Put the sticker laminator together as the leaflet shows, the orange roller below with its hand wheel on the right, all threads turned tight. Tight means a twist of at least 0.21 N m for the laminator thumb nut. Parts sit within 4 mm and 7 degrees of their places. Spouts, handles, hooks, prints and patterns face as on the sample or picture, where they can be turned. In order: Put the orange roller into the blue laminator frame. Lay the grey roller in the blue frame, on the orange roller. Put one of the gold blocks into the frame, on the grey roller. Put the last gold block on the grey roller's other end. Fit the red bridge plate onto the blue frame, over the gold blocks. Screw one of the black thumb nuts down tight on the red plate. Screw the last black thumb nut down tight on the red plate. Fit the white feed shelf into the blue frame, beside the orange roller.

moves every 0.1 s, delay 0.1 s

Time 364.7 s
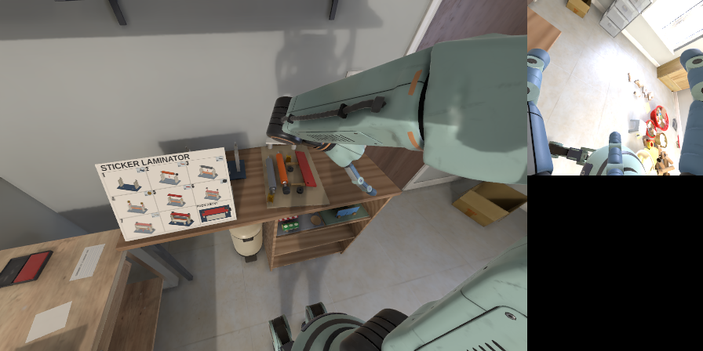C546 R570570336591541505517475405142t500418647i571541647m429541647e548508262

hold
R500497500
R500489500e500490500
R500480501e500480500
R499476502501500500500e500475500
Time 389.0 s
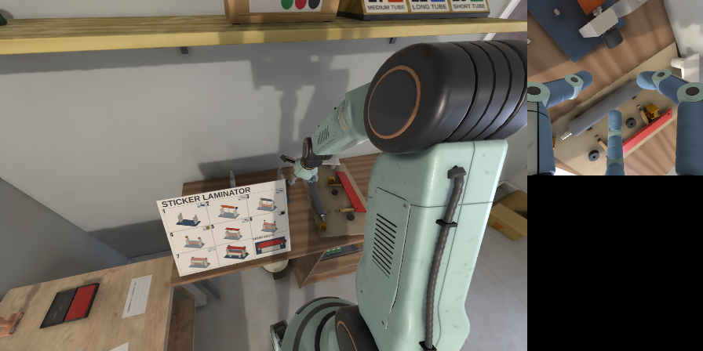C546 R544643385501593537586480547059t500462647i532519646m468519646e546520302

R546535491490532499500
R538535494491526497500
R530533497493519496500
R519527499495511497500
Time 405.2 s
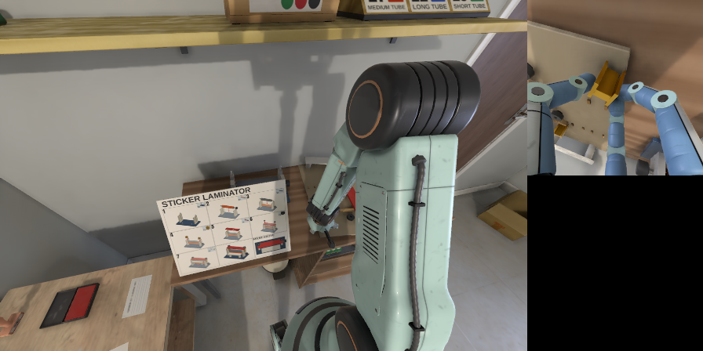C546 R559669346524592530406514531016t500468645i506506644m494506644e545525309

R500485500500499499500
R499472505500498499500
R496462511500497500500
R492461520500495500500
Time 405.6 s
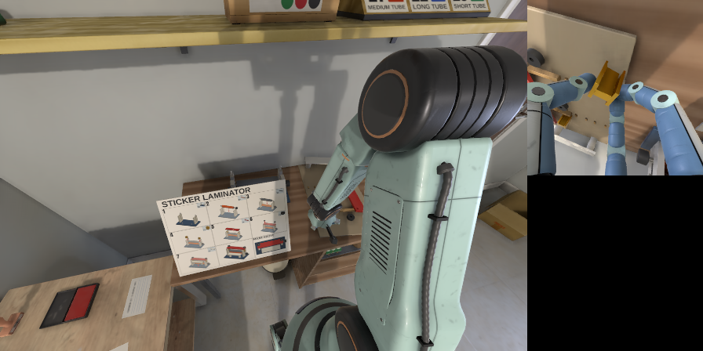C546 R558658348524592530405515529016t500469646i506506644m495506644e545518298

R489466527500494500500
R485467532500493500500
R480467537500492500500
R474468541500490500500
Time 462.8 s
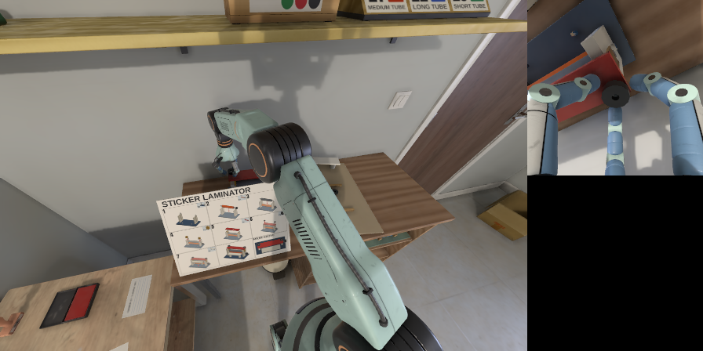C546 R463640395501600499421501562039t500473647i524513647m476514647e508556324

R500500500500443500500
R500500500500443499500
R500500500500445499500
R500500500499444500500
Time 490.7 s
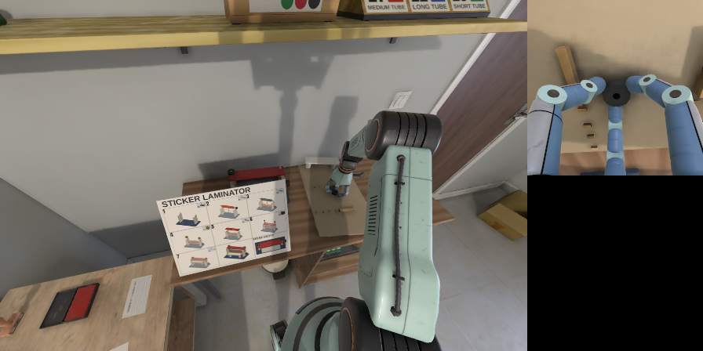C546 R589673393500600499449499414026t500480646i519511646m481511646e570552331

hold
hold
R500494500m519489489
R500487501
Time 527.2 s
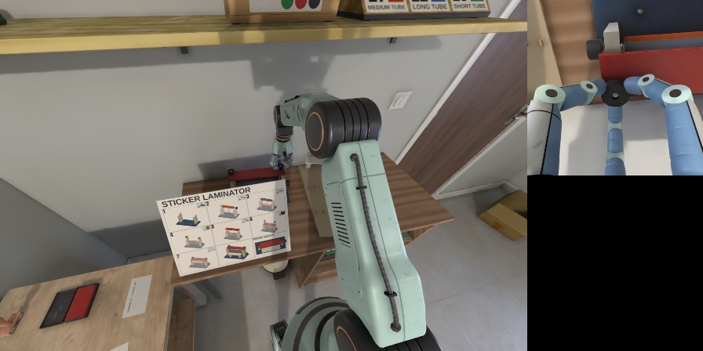C546 R520641405501600499419501558024t500480645i518509645m482511645e536543326

R499499500500553500500
R499499500500553500500
R499499500500554499500
R499499500500552499500
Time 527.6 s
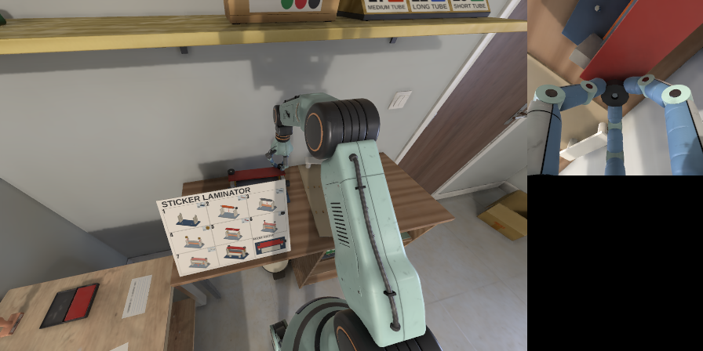C546 R519641405501600498486502599024t500480645i518509645m482510645e535544327

R499499500500553500500
R499499500500554500500i479491489
R499500500500553500500
R499500500500553499500
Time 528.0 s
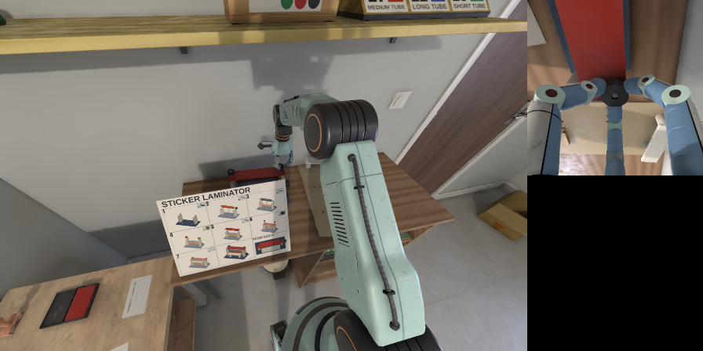C546 R519641405501600497561502579024t500480645i517510645m482510645e535545327

R499499500500553499500
R499499500500553500500
R499500500500549500500
R499500501500532500500i478493488m519486488
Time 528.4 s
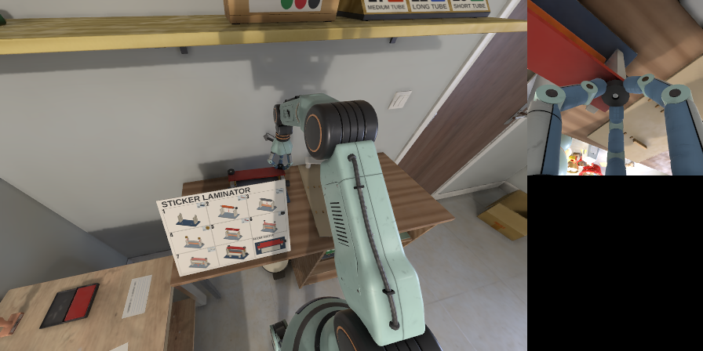C546 R519641405500600497599501513024t500481645i519507645m484513645e536545328

Ri476495488m518484488
hold
Ri475496488m517482488
R499499501500503500500
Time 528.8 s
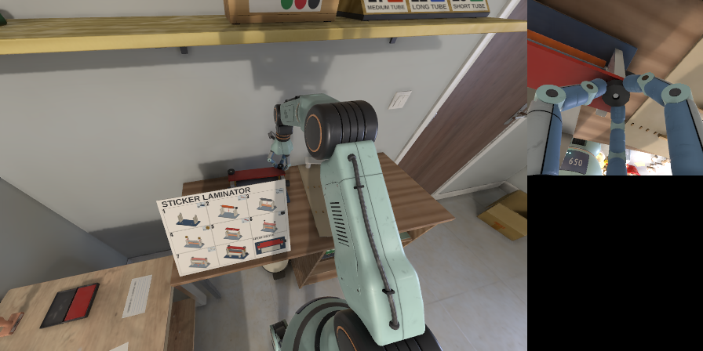C546 R519641405500600497600501504024t500481645i519508645m484514645e536545328

R499499501500514500500
R499500501500526500500i475497488m517481488
R499499501500533500500
R499499501500531499500i474498488m516480488
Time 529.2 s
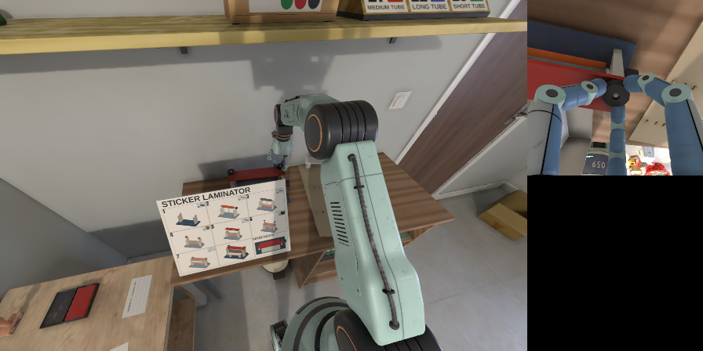C546 R519641405499600497596500472024t500481645i520508646m485514645e536545328

R499500502500520499500i473498487m514479488
hold
Ri472499487m512476488
hold
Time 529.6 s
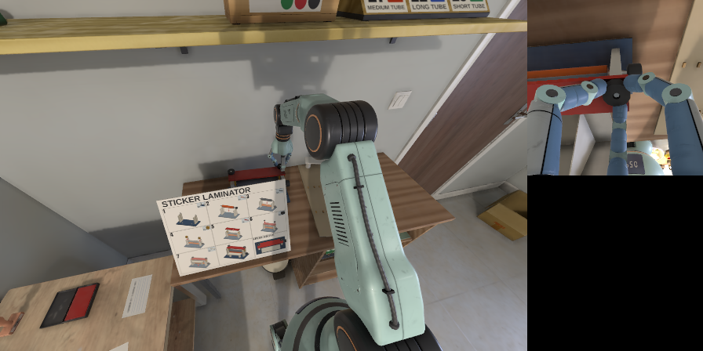C546 R519641405500600497590499456024t500481645i520508645m486515645e536545328

Rt500509496i479496490m512483491
Rt500503499i492499498m504494498
Rt500499500i501501500m499501500
Rt500497500i502502500m497501500
R500500501t500495500i503503500m496501500
hold
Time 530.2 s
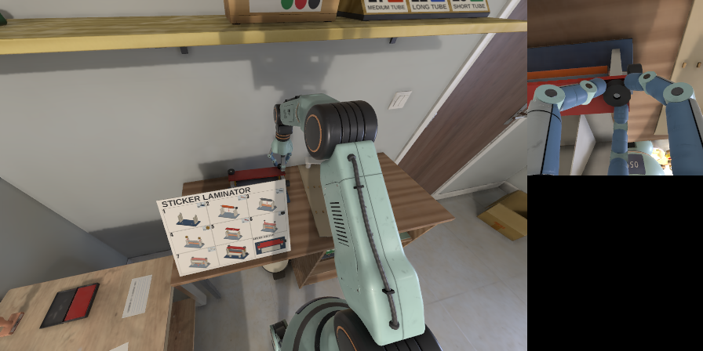C546 R519641406500600497590499456030t500479645i522508646m484518646e536545328

Rm497499500
hold
Rt500499500i501501500m498499500
Rt500497501i500503500m496498501
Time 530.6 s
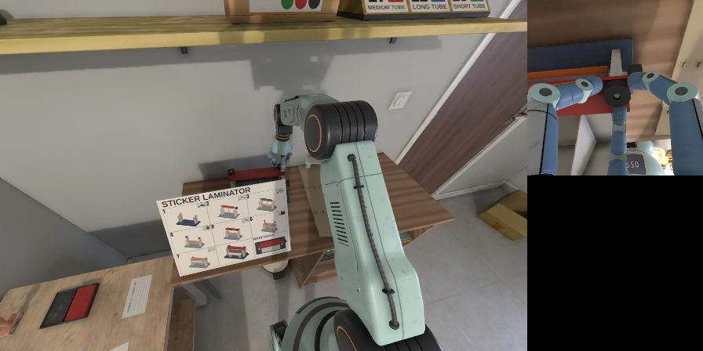C546 R519641406500600497590499456035t500475645i525510646m480517645e536545328

Rt500497501m496498501
Rt500497502i500503501m496498501
Rt500498501
hold
Rm499500500
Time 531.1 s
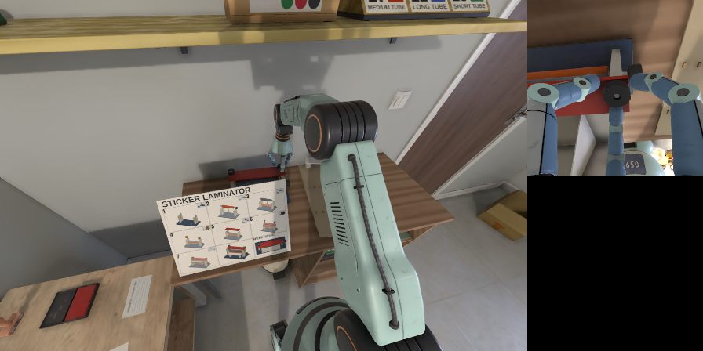C546 R519641406500600497590499456041t500472647i525514647m476515647e536545328

hold
R500501500
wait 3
R500493500
R501486501
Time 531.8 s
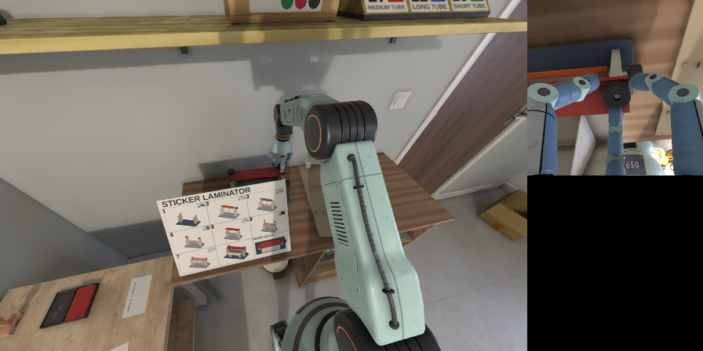C546 R519641406500600497590499456041t500472647i525514647m475515647e536545328

R505479503502497501500
R512475507503492501500
R526480513506484500500
R539491518508476499500
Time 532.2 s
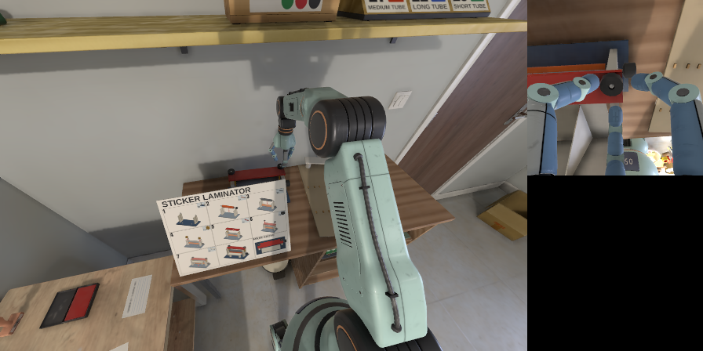C546 R523631408499600501593502464041t500472647i525514647m475515647e539541326

R548499517510470497500
R548506513510466496500
R545510508508464494500
R543513505506464492500
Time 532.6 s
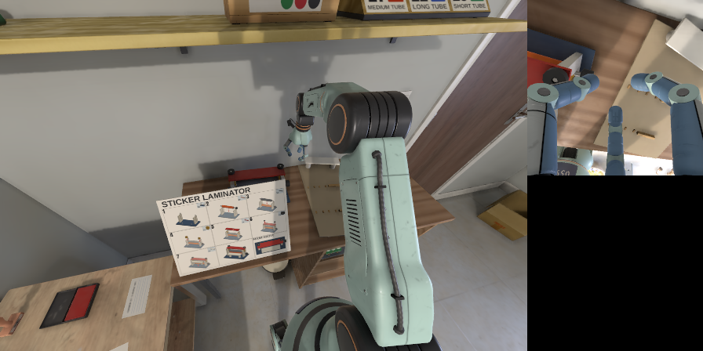C546 R543632415499599514600500510041t500472647i525514647m475515647e548539324

R541514503504464492500
R540516500501463491500
R539518496499464491500
R538519494497464492500
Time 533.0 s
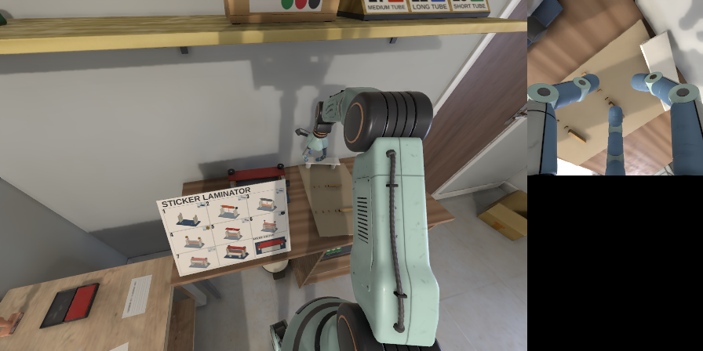C546 R561639416501598518579488561041t500472647i525514647m475515647e555540325

R537520492495464493500
R537523491493464494500
R539527487491464495500
R538531484490466497500
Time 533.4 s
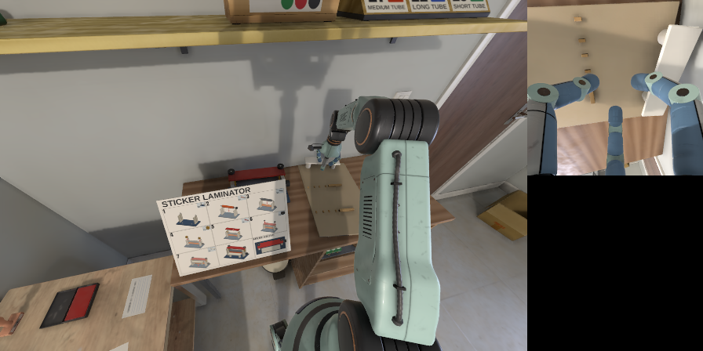C546 R578648412502599511534489593041t500472647i525514647m475515647e563547329

R533534484490471499500
R524533487492479500500
R514525492495487501500
R506517496497493500500
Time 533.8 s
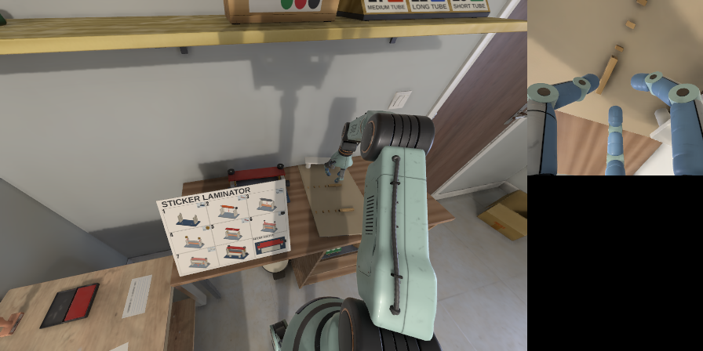C546 R591662406500600499496501600041t500472647i525514647m475515647e570556334

R501508498
hold
hold
hold
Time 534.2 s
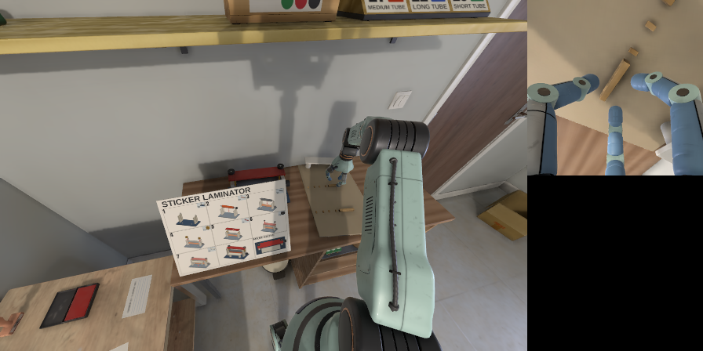C546 R592665405501600497492503600041t500472647i525514647m475515647e571557335

R501506502500500501500
R503512502
R503516502
R502517501
